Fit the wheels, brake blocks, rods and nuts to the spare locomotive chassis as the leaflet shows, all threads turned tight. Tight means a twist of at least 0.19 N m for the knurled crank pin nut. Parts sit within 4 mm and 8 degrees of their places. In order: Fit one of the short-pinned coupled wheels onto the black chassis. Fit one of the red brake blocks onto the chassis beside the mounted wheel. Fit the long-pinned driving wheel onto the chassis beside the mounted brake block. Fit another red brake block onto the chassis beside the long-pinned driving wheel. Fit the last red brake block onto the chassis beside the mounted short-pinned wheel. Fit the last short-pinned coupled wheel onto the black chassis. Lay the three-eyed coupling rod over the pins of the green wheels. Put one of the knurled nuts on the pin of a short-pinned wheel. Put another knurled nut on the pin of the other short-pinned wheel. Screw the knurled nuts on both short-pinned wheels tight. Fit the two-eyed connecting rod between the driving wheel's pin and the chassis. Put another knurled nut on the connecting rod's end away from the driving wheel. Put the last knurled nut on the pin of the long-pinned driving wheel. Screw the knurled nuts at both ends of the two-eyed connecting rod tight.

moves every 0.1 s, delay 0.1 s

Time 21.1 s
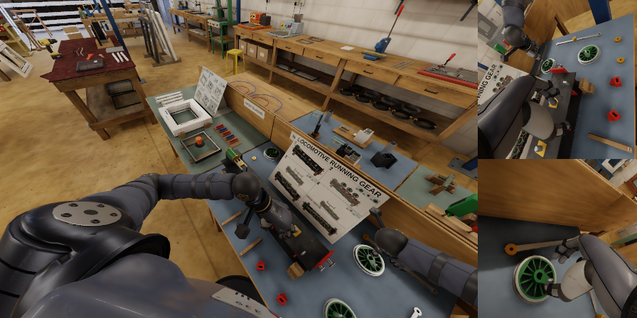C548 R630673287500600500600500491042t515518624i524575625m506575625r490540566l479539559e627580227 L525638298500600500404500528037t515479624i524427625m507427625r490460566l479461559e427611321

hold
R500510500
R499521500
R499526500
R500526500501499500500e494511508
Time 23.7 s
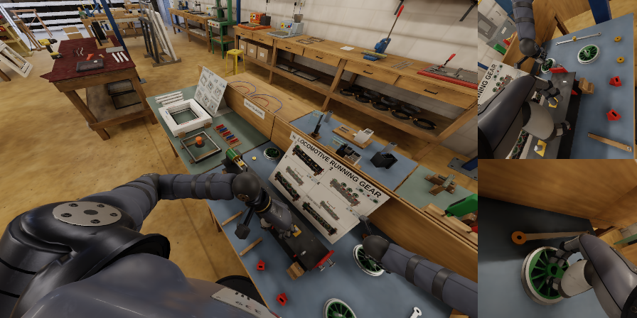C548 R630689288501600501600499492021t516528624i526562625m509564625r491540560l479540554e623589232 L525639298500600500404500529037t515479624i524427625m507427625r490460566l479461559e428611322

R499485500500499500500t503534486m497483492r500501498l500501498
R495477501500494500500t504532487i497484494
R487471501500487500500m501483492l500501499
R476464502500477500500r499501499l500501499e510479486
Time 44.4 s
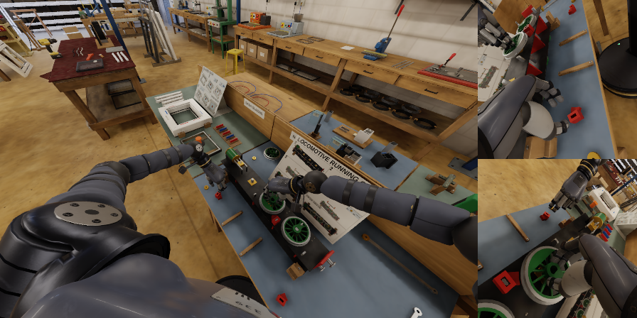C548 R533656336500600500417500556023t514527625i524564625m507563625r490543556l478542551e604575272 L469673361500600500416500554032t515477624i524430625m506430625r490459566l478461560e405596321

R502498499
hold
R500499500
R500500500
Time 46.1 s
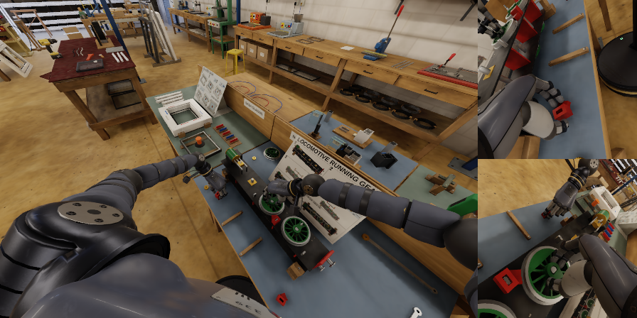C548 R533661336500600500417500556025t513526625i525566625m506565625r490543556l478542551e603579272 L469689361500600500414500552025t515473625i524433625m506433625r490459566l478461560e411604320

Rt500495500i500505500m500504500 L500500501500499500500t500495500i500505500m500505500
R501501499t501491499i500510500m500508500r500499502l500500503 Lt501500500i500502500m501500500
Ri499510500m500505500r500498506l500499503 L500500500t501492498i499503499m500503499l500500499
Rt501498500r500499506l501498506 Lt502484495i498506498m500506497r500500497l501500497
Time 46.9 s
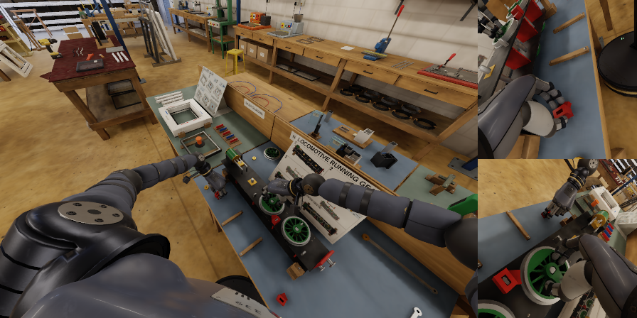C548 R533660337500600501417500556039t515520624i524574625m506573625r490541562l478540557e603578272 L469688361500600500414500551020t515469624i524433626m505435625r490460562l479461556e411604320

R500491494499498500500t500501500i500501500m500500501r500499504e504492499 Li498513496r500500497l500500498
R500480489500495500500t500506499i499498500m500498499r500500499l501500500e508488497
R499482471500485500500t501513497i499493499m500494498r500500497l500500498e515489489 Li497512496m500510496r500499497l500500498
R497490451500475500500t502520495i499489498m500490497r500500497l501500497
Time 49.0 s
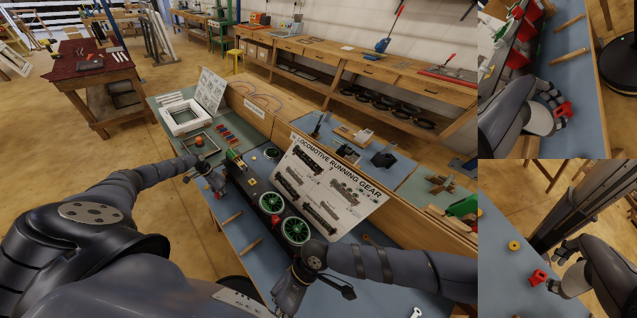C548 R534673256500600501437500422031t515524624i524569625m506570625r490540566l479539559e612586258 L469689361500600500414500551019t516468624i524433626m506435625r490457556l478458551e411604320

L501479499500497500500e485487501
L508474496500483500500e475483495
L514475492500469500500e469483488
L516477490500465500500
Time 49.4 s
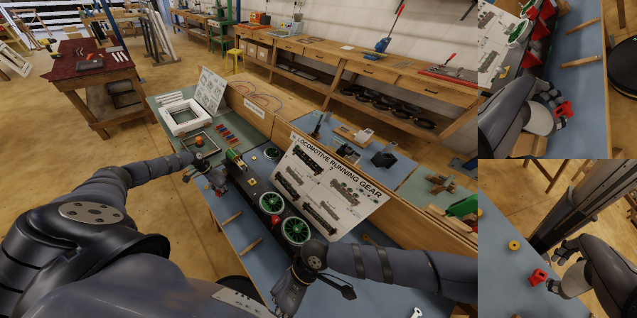C548 R534673256500600500437500422031t515524624i524569625m506570625r490540566l479539559e612586257 L472679359500600500404500528019t516468624i524432626m506435625r490457556l478458551e401598317

L516479491500466500500
L516481492500468500500
L515483492500470499500e487492492
L515484492499471499500e491504487
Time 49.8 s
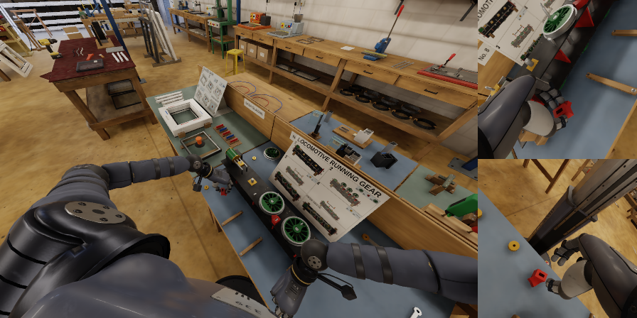C548 R534673256500600500437500422031t515524624i524569625m506570625r490540566l479539559e612586257 L479670355500600500402500480019t516468624i524432626m506435625r490457556l478458551e393592313

L516484492499470499500e497519481
L518482491500466500500e505537471
L519481492500462500500e516549466
L520480493500459500500e530552470
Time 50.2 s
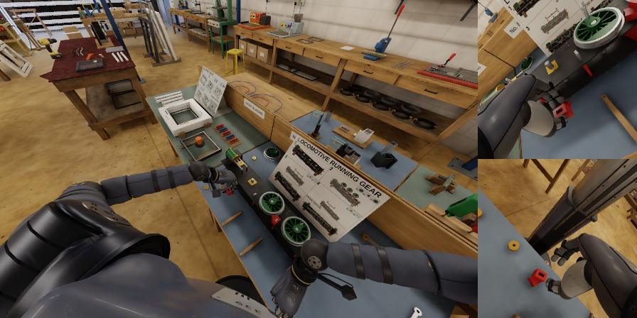C548 R534673256500600500437500422031t515524624i524569625m506570625r490540566l479539559e612586257 L486664352501600500419500441019t516468624i524432626m506435625r490457556l478458551e394600306

L523481493500456501500e545551477
R501500500 L526482493500455501500
L528483493500455501500
L531486493500456501500
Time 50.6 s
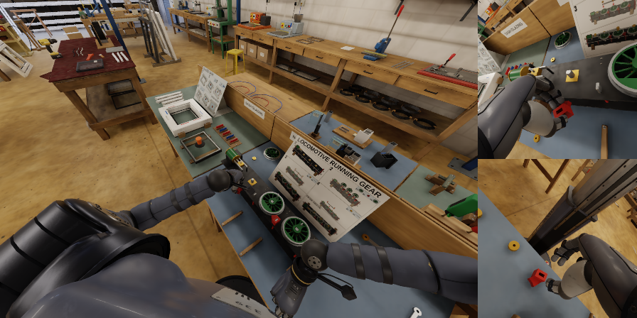C548 R534673256500600501437500422031t515524624i524569625m506570625r490540566l479539559e612586257 L496656349501600500473500404019t516468624i524432626m506435625r490457556l478458551e411622295

L533488493500456501500
L533491493499458501500e581512499
L532493494499462501500
L523499496500473501500
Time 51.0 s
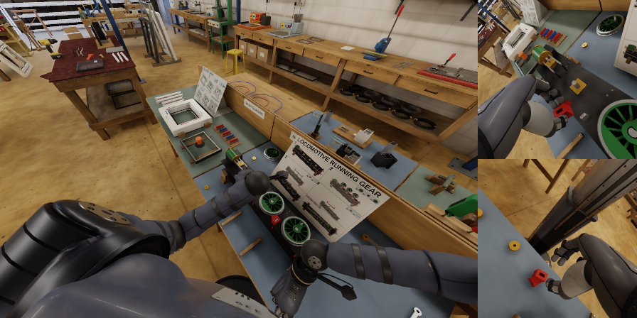C548 R534673256500600501437500422031t515524624i524569625m506570625r490540566l479539559e612586258 L509651346501600500537500407019t516468624i524432626m506435625r490457556l478458551e445633292

L513505497500486501500
L504505498
L501501499500499500500
L500500500
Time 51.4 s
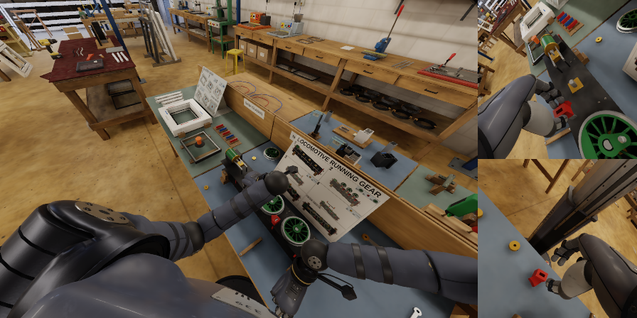C548 R534673256500600501437500422031t515524624i524569625m506570625r490540566l479539559e612586257 L514652345500600500555500416019t516468624i524432626m506435625r490457556l478458551e460633291

hold
hold
L501501499500501500500
L501503499
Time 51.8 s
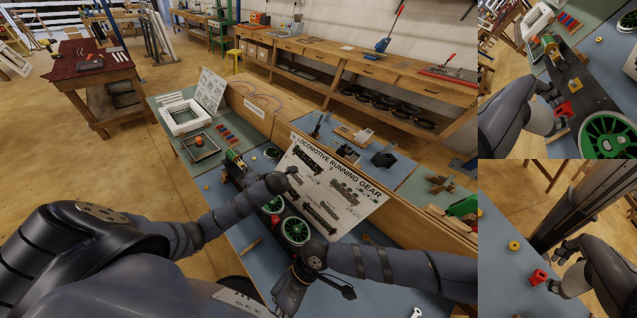C548 R534673256500600501437500422031t515524624i524569625m506570625r490540566l479539559e612586257 L514652345500600500555500416019t516468624i524432626m506435625r490457556l478458551e460633291

L500506499500501500500
L500507499
L500506500
L500505500
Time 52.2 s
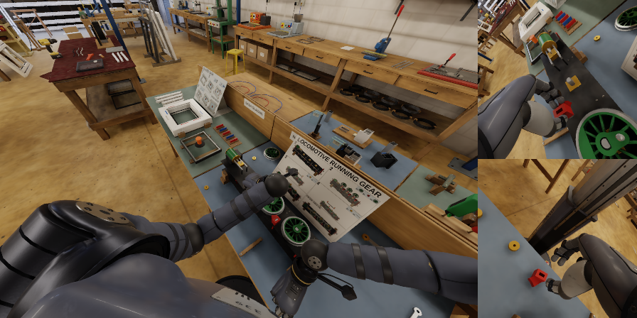C548 R534673256500600501437500422031t515524624i524569625m506570625r490540566l479539559e612586257 L514655345500600500554500416019t516468624i524432626m506435625r490457556l478458551e459633290

hold
hold
hold
hold
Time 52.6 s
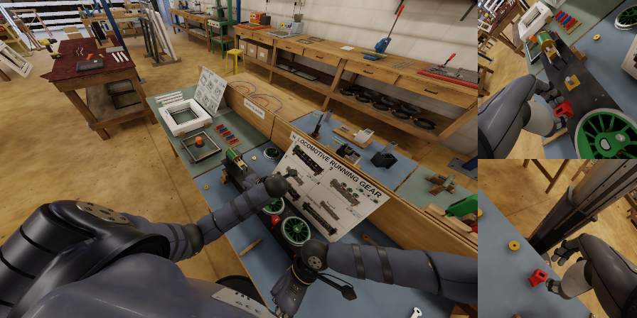C548 R534673256500600501437500422031t515524624i524569625m506570625r490540566l479539559e612586257 L514656345500600500554500416019t516468624i524432626m506435626r490457556l478458551e459633289

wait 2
R499516500500499500500e493507505 L501506500
R498531500 L501512500
R498533500499499500500 L501512500
R499527500500499500500 L500509499t501482494
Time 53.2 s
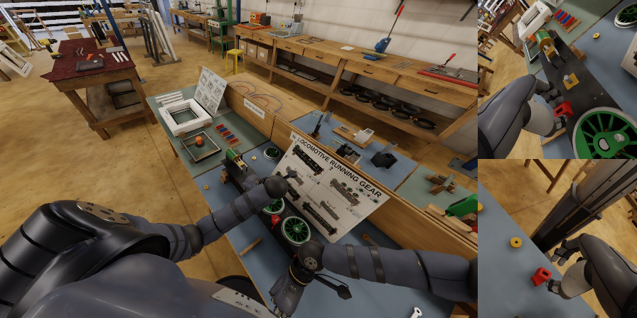C548 R534680256500600500438500422031t515524624i524569625m506570625r490540566l479539559e610590259 L514658345500600501554501416019t516468624i524432626m506435625r490457556l478458551e459634289

R500517501 L500508500t500487496i498510497m500507497r500501502l500501501
R501508501 Lt499498499i499504499m501501499r500502506l501502505
Lt499506501i499500500m501497500r500503507l501503506
L500502500t499507501m501496501r500501507l501501506
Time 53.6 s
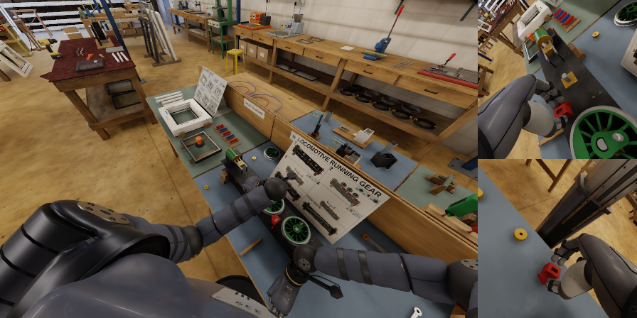C548 R533688256500600500438500421031t515524624i524569625m506570625r490540566l479539559e607595258 L514660345500600501554501416020t516469624i524432626m505435625r490459558l478460552e458634288

Lm501497500l500500504
Rt500505500i500497500m500496500 Li500499500r500500502
Rt500506500i500496500m500495500 Lr500500502
Rm500495500 L500500500t500499500r500500501
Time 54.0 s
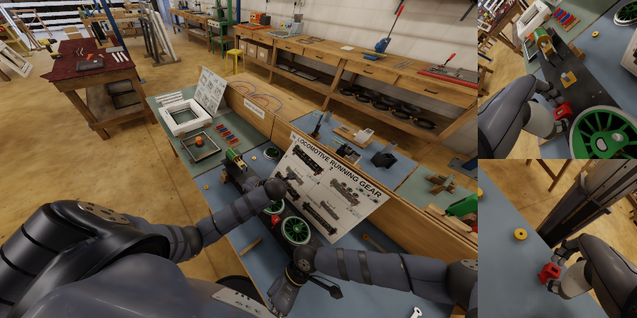C548 R533688256500600501438501421030t515524625i524569625m506569625r490540566l479539559e607595258 L514661345500600501554500416028t515475625i524432626m507431625r490460565l478461559e458634288

Rt500506500i500496501m500495500
Rt500505500i500496501m500495500
Rt500505500i500495500m500495500
Rt500506500i500493500m500500499
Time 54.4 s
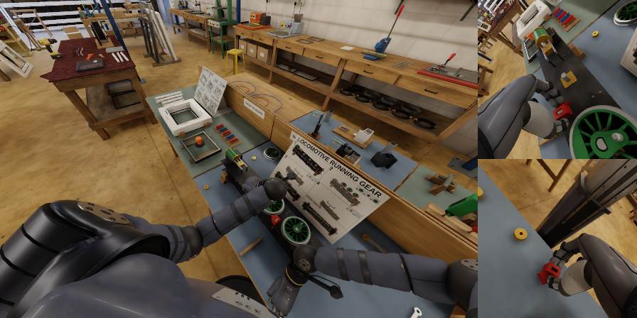C548 R534688256500600501438501421018t515530625i524563626m506562626r490540566l479539559e607595258 L514661345500600501554500416028t515474625i524432625m507431625r490460566l478461559e458634288

Rt500506499i500498499m500501499
Ri499497499m500496499
Rt501513495i498493497m499492498r500500497l500500498
Rt502520492i498488496m499489496 Li500499499
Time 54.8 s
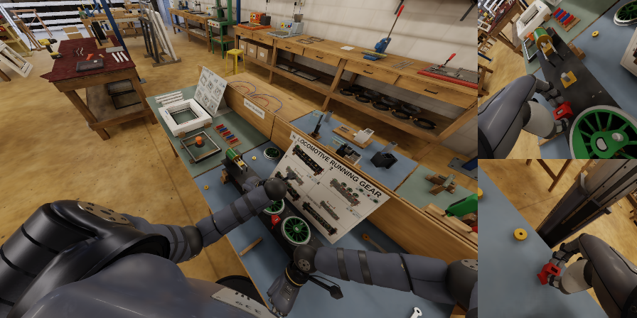C548 R534688256500600501438501421016t515532625i524562626m507562625r490540566l479539559e607594258 L514661345500600500554500416028t515474625i524432625m507431625r490460566l478461559e458634288

Rt502522492i498488496m499489496r500500497l501500497
Rr500500497 L500498500t500504500i500496500m500497500
Rr500500497l501501498 L500489500t500505499i500495500m500495500
Rm500490495r500500497l501501498 L499479502
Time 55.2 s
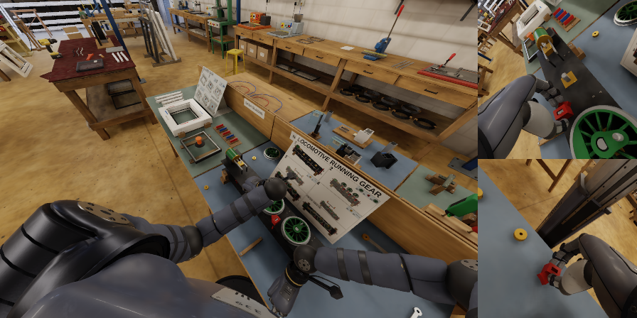C548 R533688256500600500438500421013t515533624i524561625m506560625r490540562l479539556e607595258 L514660345500600500554500416032t515476625i524429625m507430625r490460566l478461559e458634288

L493471510t500503500i500499500
Rr500501497l500500498 L488467519499500500500e507495510
L487469520e514497502
Rr500501497l500500498 L489473517e517498498
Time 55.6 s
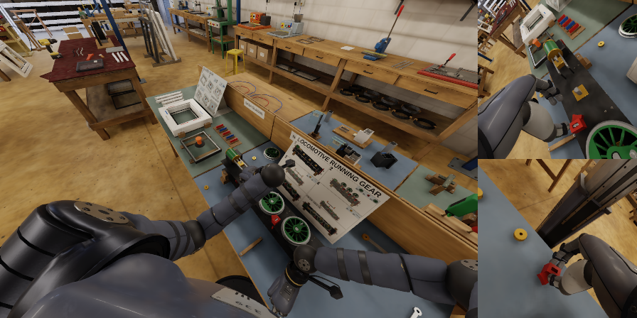C548 R534688256500600500438500421013t515533624i524560625m506560625r490541559l479540553e607595258 L511647351501600500554499416038t515480624i524427625m507426625r490460566l478461559e460632292

L492480513e513498499
L495487508e509497500
Rr500501499l500501499 L498494504e504499500
L499498502e501500500
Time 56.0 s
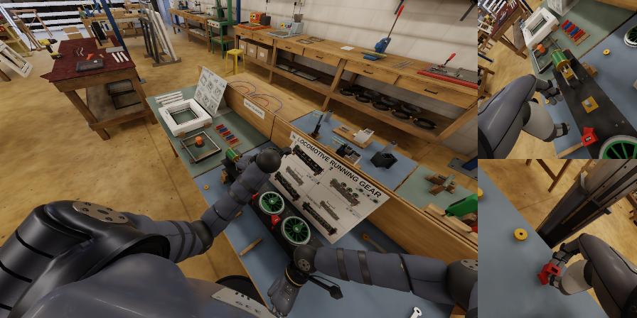C548 R533688256500600500438500421013t515533624i524560625m506560625r490541557l479540552e607595258 L508639355501600499554499416039t515480624i524427625m507426625r490460566l478461559e466631291

hold
Rr499501499l500501500
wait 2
R501489501
R501475502500497500500
